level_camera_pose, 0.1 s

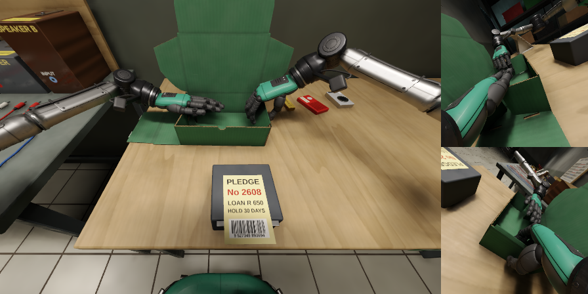R 123 294 362, -11 99 0, -99 -11 2, 22, tips 15 30 124, 21 66 125, 4 67 125, -12 69 121, -28 65 109. L -81 320 359, 45 88 -16, -89 44 -11, 28, tips 51 -105 73, 27 -143 97, 4 -153 102, -18 -145 98, -40 -124 84. Base. Head 0 30. Camera 332, 0 76 65, 100 0 0
R531574341489599500401489502022t500500500i500500500m500500500r500500500l500500500 L480580340545588484411544489028t500500500i500500500m500500500r500500500l500500500 B500500500 E500500

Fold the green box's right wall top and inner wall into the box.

R531575341490599500401490502022t501499500i500498500m500501500 L479585339546586481411545487029t501500500l501502502
